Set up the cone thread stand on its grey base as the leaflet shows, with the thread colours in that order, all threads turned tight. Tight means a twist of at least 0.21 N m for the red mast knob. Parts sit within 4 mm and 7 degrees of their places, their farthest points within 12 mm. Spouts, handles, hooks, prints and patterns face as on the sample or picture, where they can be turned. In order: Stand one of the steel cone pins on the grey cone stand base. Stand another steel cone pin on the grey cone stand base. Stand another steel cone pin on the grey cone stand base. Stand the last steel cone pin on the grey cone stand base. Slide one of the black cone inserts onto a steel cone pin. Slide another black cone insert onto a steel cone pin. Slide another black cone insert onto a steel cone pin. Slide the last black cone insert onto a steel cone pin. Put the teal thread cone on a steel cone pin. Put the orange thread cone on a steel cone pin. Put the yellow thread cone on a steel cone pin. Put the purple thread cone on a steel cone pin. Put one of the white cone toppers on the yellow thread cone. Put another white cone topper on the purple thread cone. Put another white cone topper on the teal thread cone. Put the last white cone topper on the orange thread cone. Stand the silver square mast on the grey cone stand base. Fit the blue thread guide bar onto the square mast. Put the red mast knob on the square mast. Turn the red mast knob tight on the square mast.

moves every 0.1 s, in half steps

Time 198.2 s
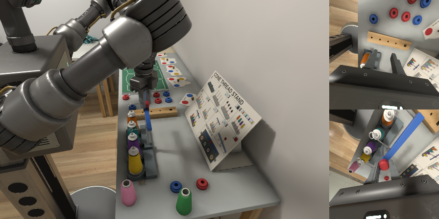C535 R482604409500600500560500580027e498515352 L475609477500600500598500518038e437519521

R501504498500616500500e506512502
R501504498500618500500e502504501
R500504500500618500500e493490500
R500504500500616500500
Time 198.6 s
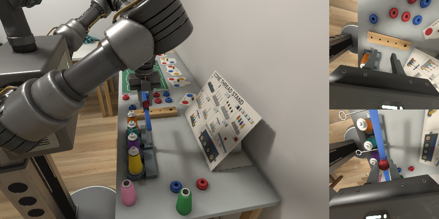C535 R483604409500600500599500512027e499516352 L475609477500600500598500518038e437520521

R500504500500618500500e502502501
R500504500500610500510
R500504500500572500500
hold
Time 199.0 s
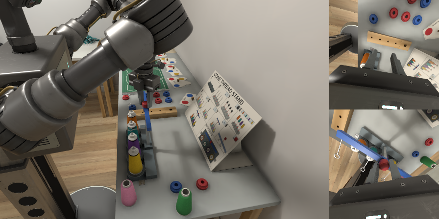C535 R483604409500600500583500445036e499516352 L475609477500600500598500518038e437519521

R500500500500506500500
R500498500500494500500
R500498500500454500500
R500500500500412500500e494490498
